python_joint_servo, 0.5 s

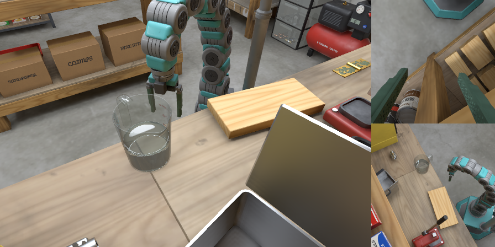R joints 11 -1 4 19 -7 35 -13, 379 -106 815, 0 0 -100, 0 100 0, 80. Torso joints 207. Camera 955 125 1362, -68 -20 -70, -27 96 -1
arm.servo_j([0.197, -0.019, 0.062, 0.337, -0.128, 0.616, -0.223])
arm.gripper.move(0.080)
torso.move(0.207)

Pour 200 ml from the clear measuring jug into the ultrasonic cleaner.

arm.servo_j([0.274, -0.030, 0.077, 0.345, -0.045, 0.595, -0.011])
arm.gripper.move(0.033)
